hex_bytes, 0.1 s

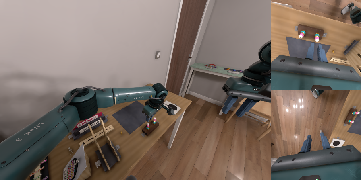R 360 240 245, 0 100 1, -92 -1 38, 31. L 82 422 371, -12 98 13, -74 0 -67, 13. Base. Camera 540, 0 52 86, 100 0 0

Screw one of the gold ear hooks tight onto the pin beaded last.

800800800800800800B607BD81580F8128127FCC04800800800
